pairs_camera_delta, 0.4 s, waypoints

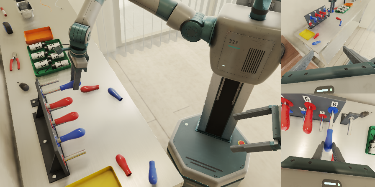R -300 -42 1116, -25 74 62, -44 -66 61, 34. L 322 129 824, -75 25 61, 33 -67 67, 128. Camera 1748, 0 -70 -72

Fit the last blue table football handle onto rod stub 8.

R: position x=-10 y=+3 z=-3 rotation rx=-0.1 ry=+0.0 rz=+0.2 grip=-10 | L: position x=+0 y=+0 z=+0 rotation rx=+0.0 ry=+0.0 rz=+0.1
